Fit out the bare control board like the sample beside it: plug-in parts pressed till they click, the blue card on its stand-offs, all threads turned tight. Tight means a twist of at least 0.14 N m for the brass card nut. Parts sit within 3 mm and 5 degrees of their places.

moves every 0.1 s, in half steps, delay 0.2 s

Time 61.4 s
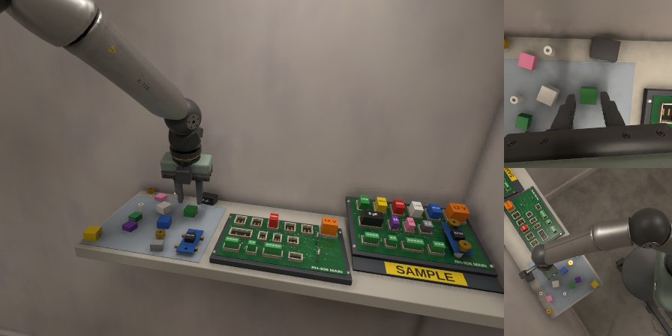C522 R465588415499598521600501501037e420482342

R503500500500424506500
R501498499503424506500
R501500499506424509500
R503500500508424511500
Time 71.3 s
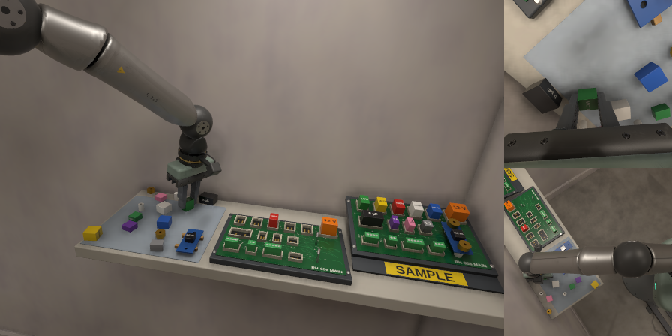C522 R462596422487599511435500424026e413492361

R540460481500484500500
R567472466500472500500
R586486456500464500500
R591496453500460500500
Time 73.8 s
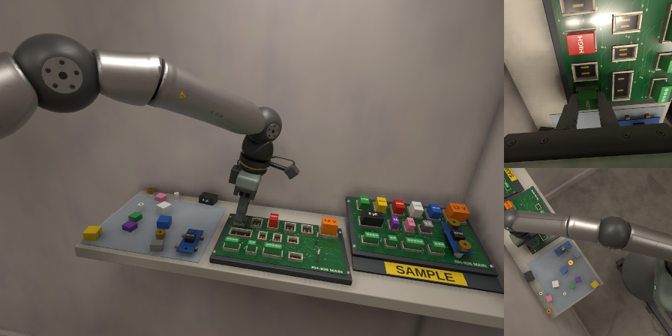C522 R498592403483599503483500402026e436509353

hold
hold
R500496500
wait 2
R501496501500500500510
R501496501500500500507
hold
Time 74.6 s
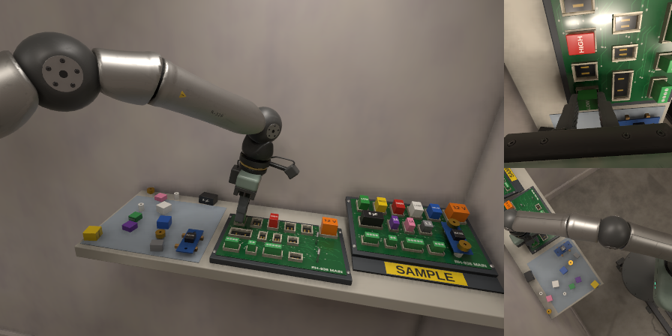C522 R498592403483599503483500402026e436509353

hold
R499490499
R497468500
R480456500499500493500
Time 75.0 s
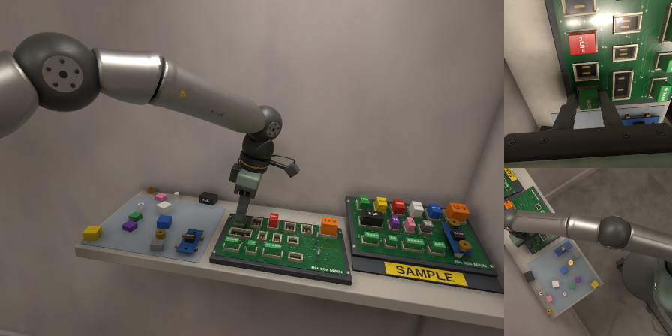C522 R498591404483599503483500402033e436509353

R448460498498496480500
R418470496498494469500
R401486493496494462500
R393496493496492459503
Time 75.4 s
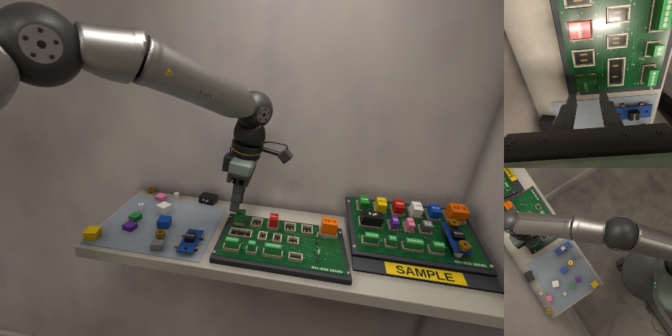C522 R492584403490599502484501401033e428497352

R390498493495492457500
R391502491492492457500
R395506493492492460500
R419514494495494469500e412482510
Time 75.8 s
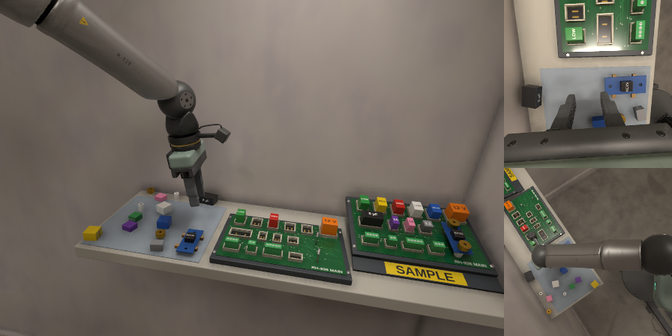C522 R469581402521598500490503401036e400475350

R455524496497498483500
R484526498497500494500
R494514500
hold
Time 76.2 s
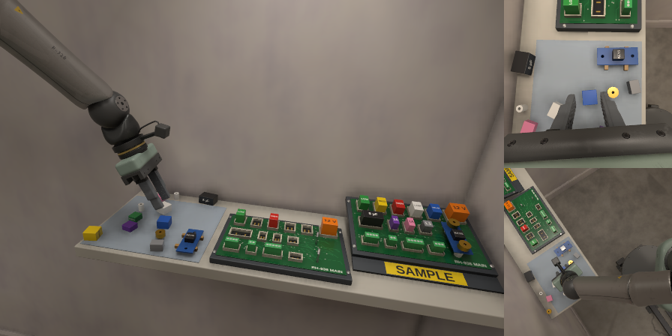C522 R452583401542591499495501400036e381471353

hold
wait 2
R500502500
hold
R500502500
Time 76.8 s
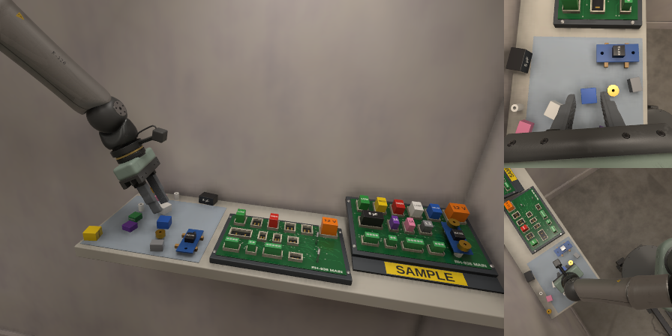C522 R451586401544590498495500400036e380472354

hold
hold
hold
R500514500
R499528501
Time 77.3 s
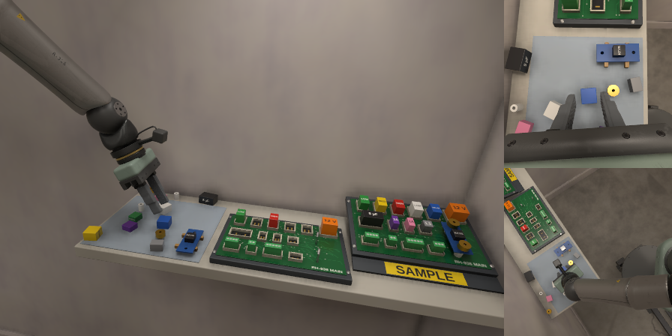C522 R451586401544590498495500400036e380472354

R499534501
R499534499
R500530500
R500524500
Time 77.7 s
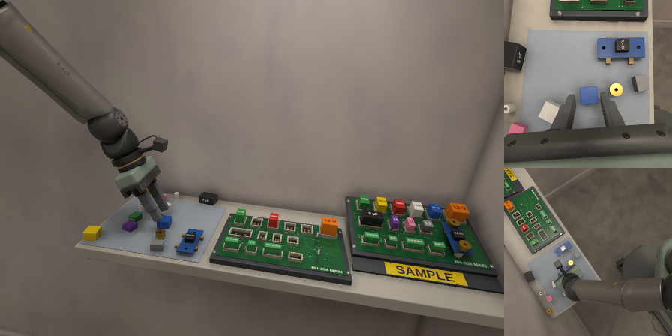C522 R451592401544590498495500400036e381474357

R500514500
hold
hold
R500498500500500500463
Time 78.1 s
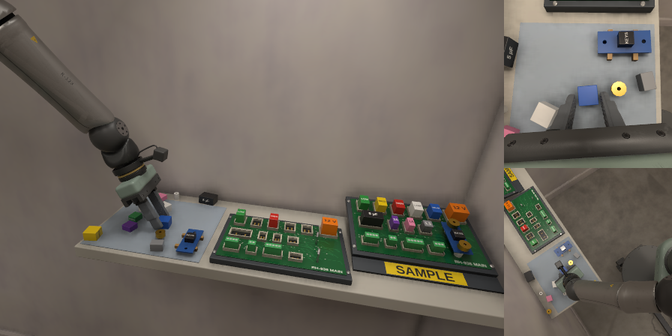C522 R451597401544590498495500400036e381477361

hold
hold
hold
hold
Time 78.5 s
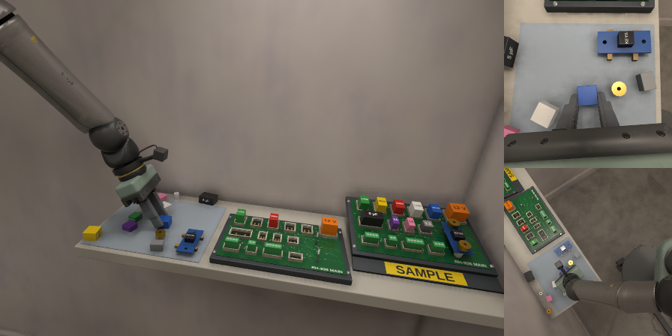C522 R451597401544590498495500400026e381477361

hold
R501482501501500504500
R503464503503500514500
R506466503504502533500
R508476506506504547500
R508482509510504560500
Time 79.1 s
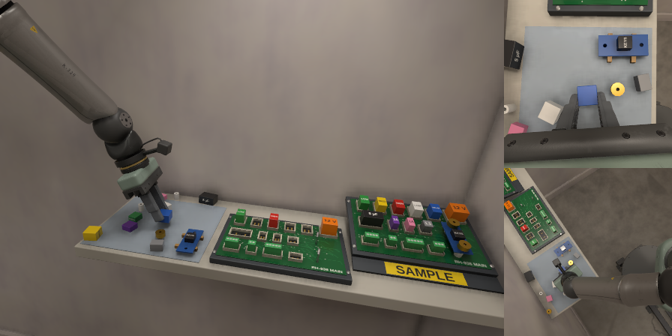C522 R451593401539592499495501400026e384474356

R508490511510504571500
R511496514511504578500
R510496516513504579500
R510494513510504579500
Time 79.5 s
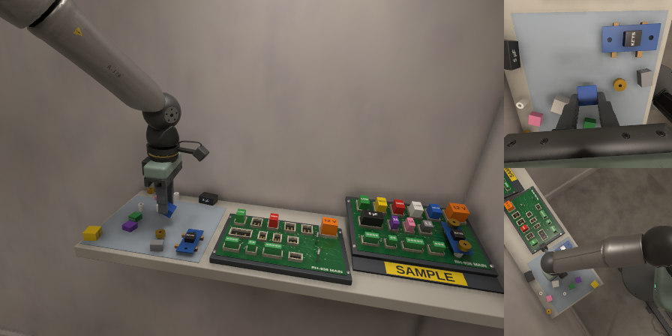C522 R453588403498600503491503400026e407476346

R510496513507504579500
R510500513507504579500
R510502513507504579500
R510510510506502564500
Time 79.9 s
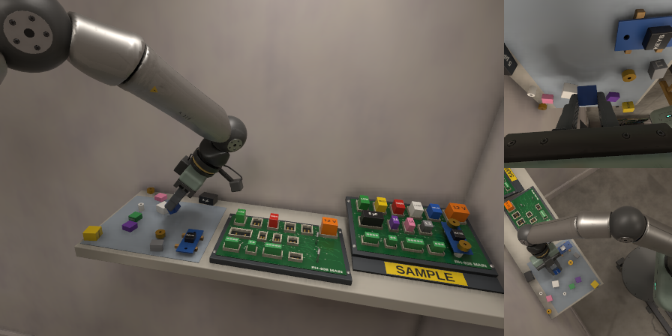C522 R456587407436576512485503401026e432496345

R504522504504502538500
R499520501501502518500
R500510500
hold
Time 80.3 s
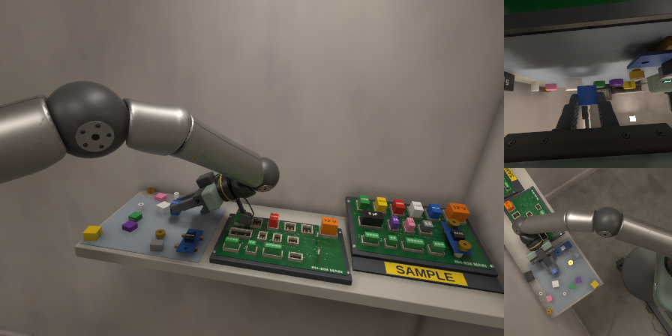C522 R457590408412546516483500402026e446523346

hold
hold
R499516501499498501500
R499528501
R500522500
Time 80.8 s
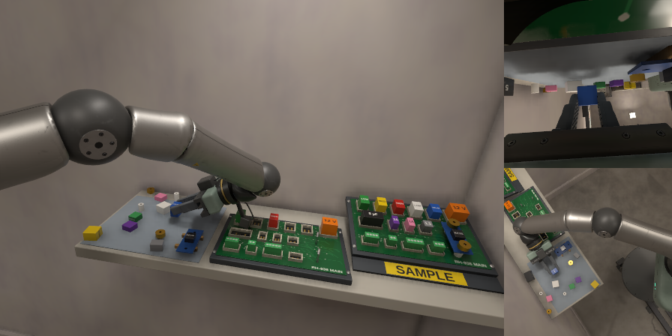C522 R457590408412544516482500402026e447525346

hold
hold
R500502500500500500510
hold
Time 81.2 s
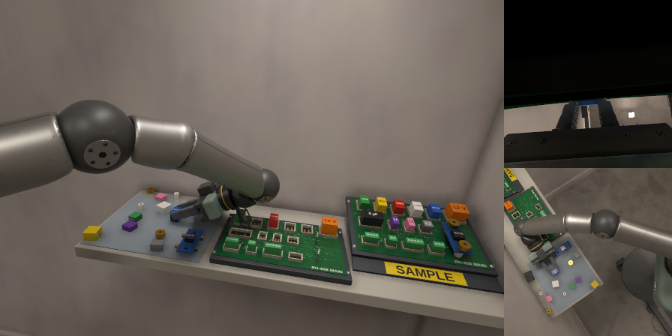C522 R457594409411544515483500401026e448529347

hold
hold
R500488500499500496500
R501468499497500486500
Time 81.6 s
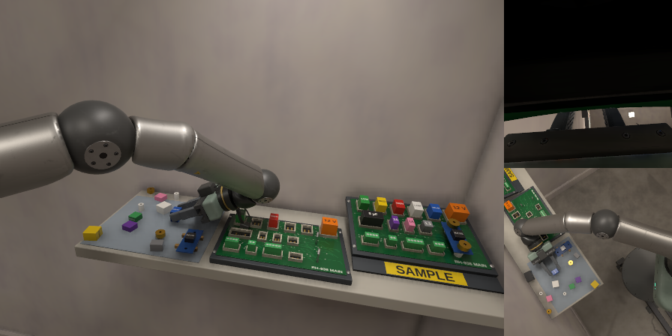C522 R457594409411543515483500401036e448529347

R500462500495500466500
R500472500490500440500
R500486500486500419500
R503494497484500412500
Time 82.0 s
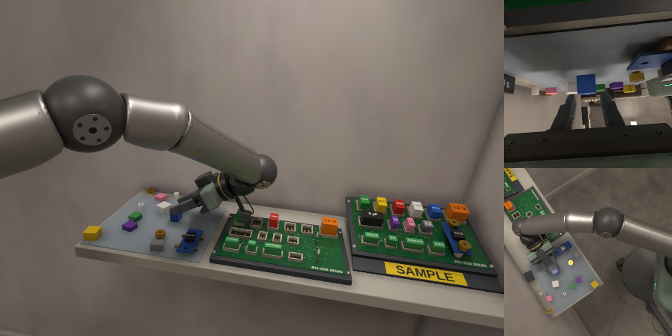C522 R457589408418555514483500401036e444518347

R506496497484500412500
R507498499484500412500
R506498500484500412500
R504498501484500415500
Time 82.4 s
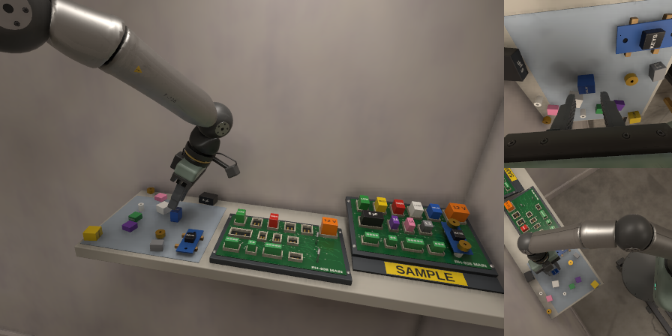C522 R458587408467594505482499402036e422488349

R503496500486500422500e383476540
R501498501488498433500
R503500503492498452500
hold
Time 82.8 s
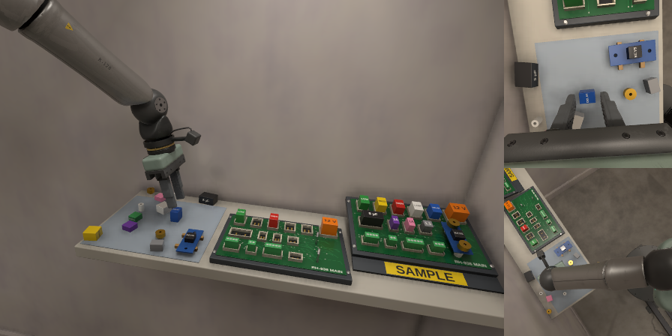C522 R459586408529595494482499402036e394477356

hold
R501500499499502499500
hold
hold
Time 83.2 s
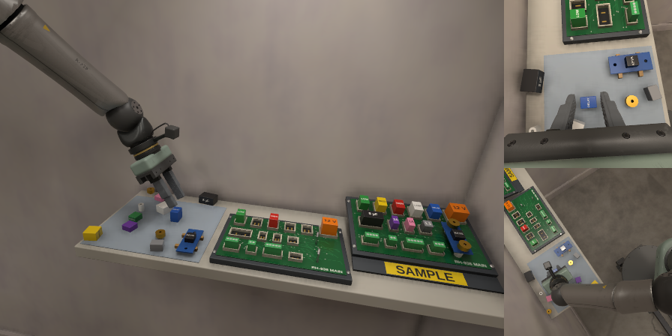C522 R459586408549587492483500401036e384478361

R499520501
R497536503
R499540501
R500534500
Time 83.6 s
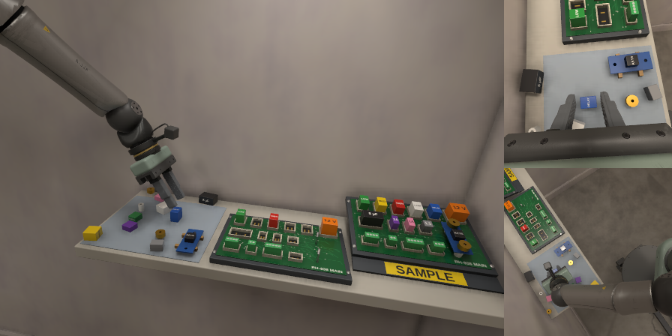C522 R459588408549587491483500402036e383479362

R500522500
hold
hold
R500500500500500500463
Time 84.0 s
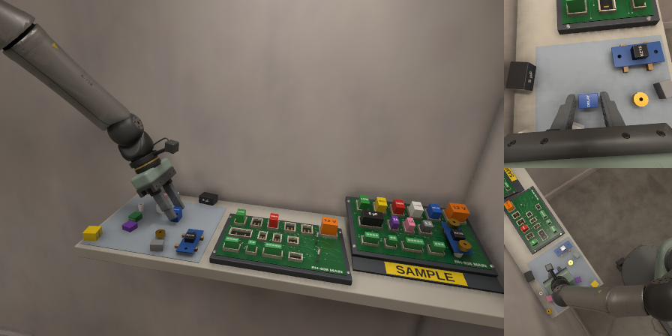C522 R459595409549587491483499402036e384482366

hold
hold
hold
hold
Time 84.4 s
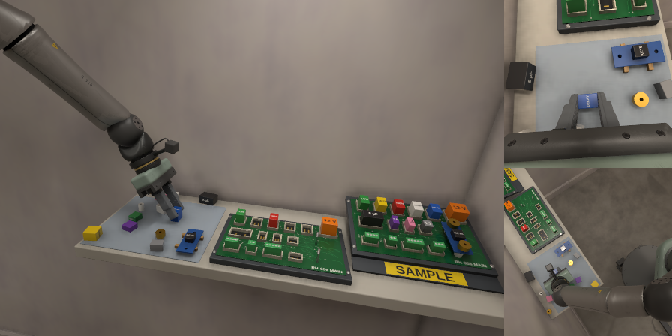C522 R459595408549587491483500402027e384482366

hold
R500478500
R503452500
R514438497
R534440495
R569460491
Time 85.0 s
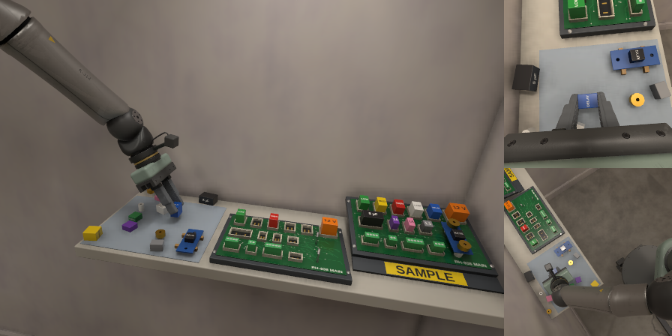C522 R459592408549587491483500402026e383480363

R601482486
R615498484
R616500482
R615500484
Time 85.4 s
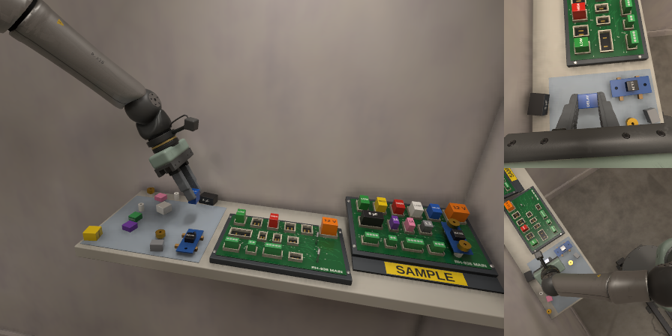C522 R473581406549587491482499402026e391479360

R615500484
R615500484
R616500482
R615500484
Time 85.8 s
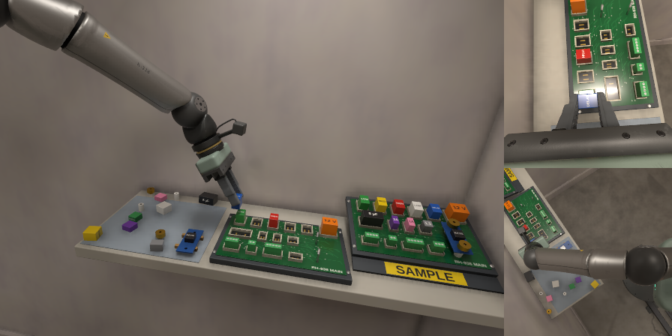C522 R496581403549587491482499402026e408486359

R612502483
R604510483
R589522486
R557530492
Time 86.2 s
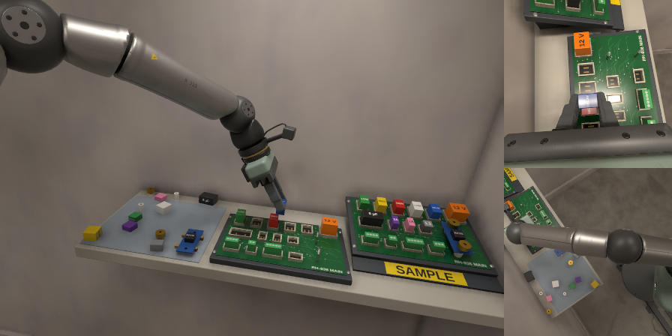C522 R525581399549587491482499402026e425499357

R523532498
R504518501
hold
hold
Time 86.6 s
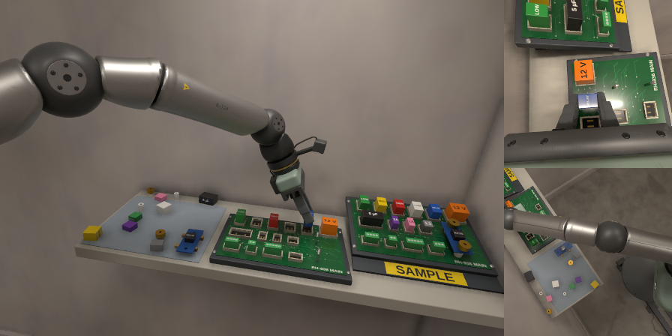C522 R538586396549587491482499402026e435512356

R499510501
R499522501
R500532500
R499536501500498503500
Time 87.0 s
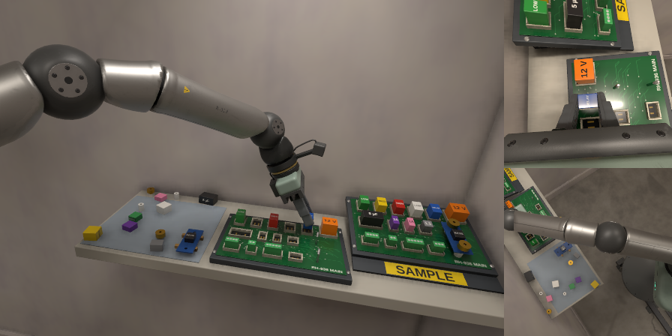C522 R538588397549587491483500402026e435513356

R499544501
R500548500501500507500
R499546501
hold
